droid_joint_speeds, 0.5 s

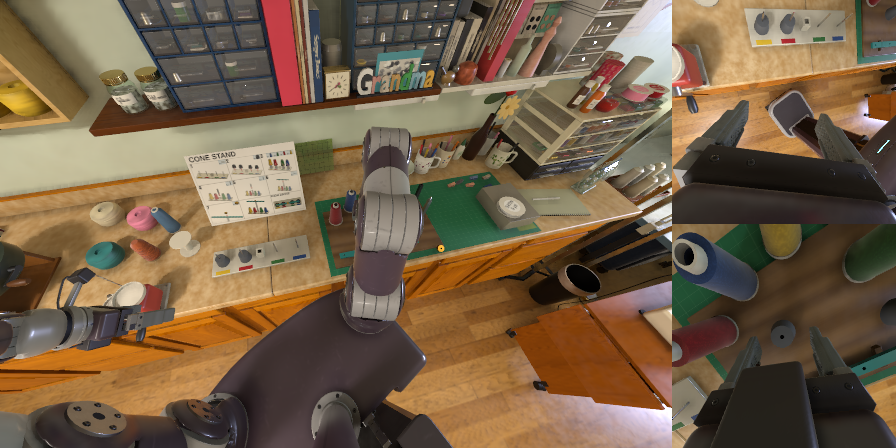R joints 44 23 52 88 4 0 -4, 347 -468 80, 20 -20 -96, -70 -72 0, 70. L joints 25 13 6 127 38 45 82, 360 223 279, 13 -41 -90, -69 -69 22, 94. Torso joints 882. Base. Head -38 56. Camera -3 -44 831, 44 -35 -83, -62 -79 0

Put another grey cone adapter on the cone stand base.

[-0.03, 0.06, 0.40, -0.45, 0.00, -0.02, 0.01, 0.36, 0.00, 0.04, -0.09, 0.05, 0.00, 0.01, 0.00, 0.00, -0.004, 0.000, 0.000, 0.000, 0.00, 0.00]
